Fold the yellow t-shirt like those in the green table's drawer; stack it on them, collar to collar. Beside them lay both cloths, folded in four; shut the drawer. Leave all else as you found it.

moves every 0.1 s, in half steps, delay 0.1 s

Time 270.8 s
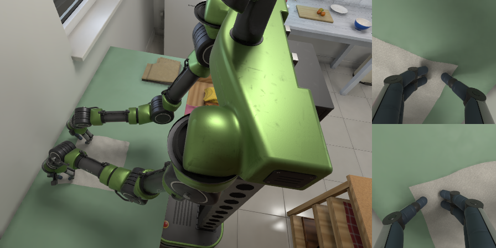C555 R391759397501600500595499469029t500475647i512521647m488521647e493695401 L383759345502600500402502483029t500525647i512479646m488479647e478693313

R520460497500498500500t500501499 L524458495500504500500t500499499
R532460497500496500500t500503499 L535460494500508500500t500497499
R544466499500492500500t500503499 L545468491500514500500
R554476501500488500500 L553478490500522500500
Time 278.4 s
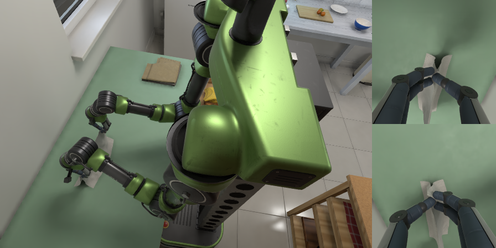C555 R420732397501600500598499480000t500493642i512506644m488506644e519702404 L411732340501600500400501509000t500506642i512493645m488492645e504702303

R559448492499500489500 L559448489499500489500
R565452492497500488500 L564452489498500486500
R570458491497500488500 L569458490498500486500
R571470489497500485500 L570470491498500486500
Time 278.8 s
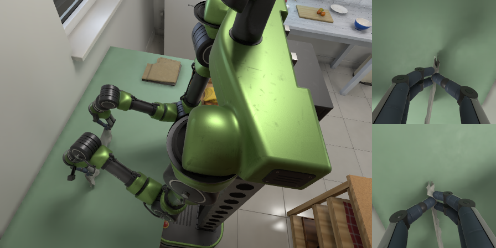C555 R429724396506600499598494481000t500493642i512506644m488506644e521703404 L421724338506600500401506509000t500506642i512493645m488492645e506702302

R573482490497500485500 L571482489499500484500
R573492490496500482500 L574492489499500482500
R574498489496500482500 L574498489497500480500
R569502490496500482500 L571502489497500480500
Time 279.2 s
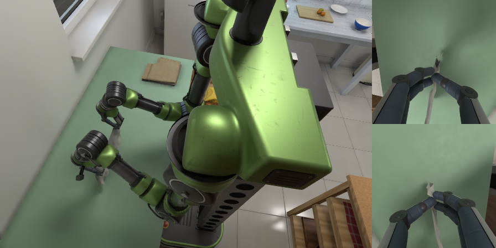C555 R440721394515599497597485481000t500493642i512506644m488506644e526703404 L432721337515599499402515509000t500506642i512493645m488492645e510703300

R565504492498500483500 L563506490498500483500
R552504495498500486500 L552504492498500486500
R539504495499500489500 L539504495499500489500
R525502497 L525502497
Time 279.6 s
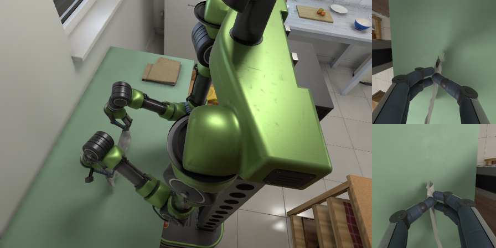C555 R450722393523597496595476481000t500493642i512506644m488506644e530703405 L442722335524597498403524509000t500506642i512493645m488492645e513703298

hold
hold
hold
hold
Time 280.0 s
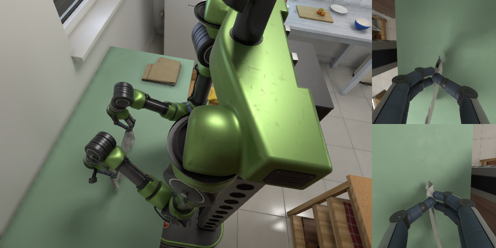C555 R452722393525597495595474481000t500493642i512506644m488506644e531703405 L444722335526597498404526509000t500506642i512493645m488492645e514703298

hold
hold
hold
hold
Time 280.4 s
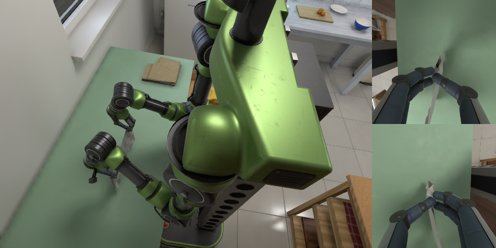C555 R452722393525597495595474481000t500493642i512506644m488506644e531703405 L444722335526597498404526509000t500506642i512493645m488492645e514703298

hold
hold
hold
hold
R497508500500500497500 L498508499500500497500
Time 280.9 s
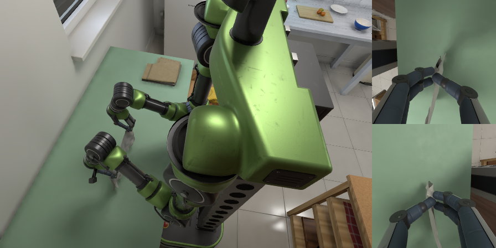C555 R452722393525597495595474481000t500493642i512506644m488506644e531703405 L444722335526597498404526509000t500506642i512493645m488492645e514703298

R492518501498502493500 L493518500500500493500
R483532502497504488500 L482532501500498487500
R474540505497504485500 L472540504499496484500
R464538508497502485500 L464536505499496484500
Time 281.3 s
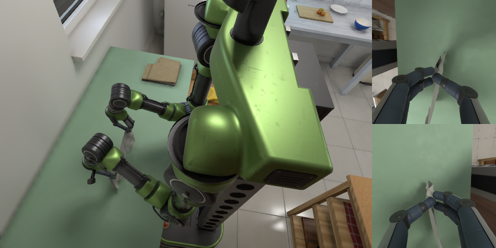C555 R450726393531595494593469480000t500493642i512506644m488506644e527703404 L442726335531595498405531508000t500506642i512493645m488492645e511703299

R454530507497502488500 L455530506499498489500
R448522508497500490500 L450522507499500492500
R444516507499500492500 L444518507499500492500
R443516509499500492500 L441516508499500492500
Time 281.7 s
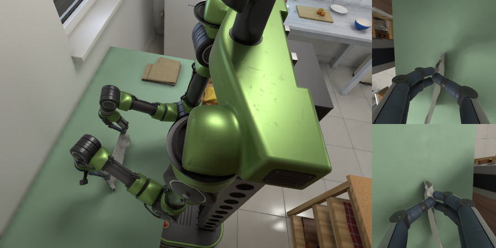C555 R442731394537593492590462480000t500493642i512506644m488506644e518702404 L434731337537593497408538507000t500506642i512493645m488492645e503702303

R443516509 L441516508499500492500
R445522509499500494500 L444522507
R448526508 L450526507501500496500
R451532508500500497500 L452532506
